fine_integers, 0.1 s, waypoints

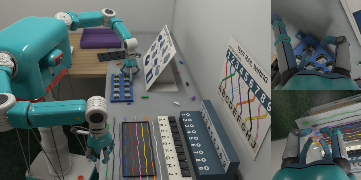R 523 -451 167, -1 0 -100, 68 73 0, 33, tips 0 -23 123, 22 0 123, 0 23 123, -23 0 123. L 438 327 26, -1 -1 -100, 96 28 -1, 36, tips 0 24 111, 94 0 111, 0 -25 108, -96 0 109. Base. Camera 761 -992 870, -17 80 -58, 97 22 2
52282,-45136,16655,-11509,-29146,-32,3258,0,-2298,12337,2219,0,12322,0,2301,12297,-2260,0,12297,43832,32681,2587,-18814,-25151,146,3594,0,2422,11062,9351,0,11097,0,-2512,10783,-9603,0,10876,0,0,0

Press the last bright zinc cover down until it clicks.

52339,-45072,16669,-11393,-29207,-53,3276,0,-2260,12340,2195,0,12296,0,2322,12298,-2203,0,12322,43819,32857,3147,-18806,-25209,11,3110,0,2203,10967,8909,0,11442,0,-2341,10912,-9079,0,11346,-74,7,8
